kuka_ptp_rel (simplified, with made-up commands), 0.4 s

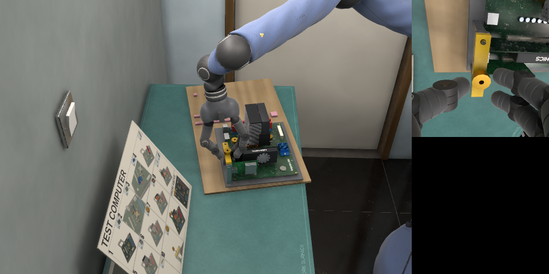R joints 120 -4 -124 57 -70 59 -40, 888 151 927, -18 19 -97, -97 -22 13, 25, tips 0 -24 176, 15 24 178, -15 24 178. Torso joints 423. Base. Camera 830 1218 1939, 8 -74 -67, -100 -9 -3

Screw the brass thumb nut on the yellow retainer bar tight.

PTP_REL {A1 -0.03, A2 -0.07, A3 -0.12, A4 -0.15, A5 0.03, A6 0.10, A7 -0.08}
GRIP(9.6)
SET_thumb({thumb_x 0.0, thumb_y 4.2, thumb_z -0.9})
SET_index({index_x 0.0, index_y -4.0, index_z -1.0})
SET_middle({middle_x 0.0, middle_y -3.6, middle_z -0.6})
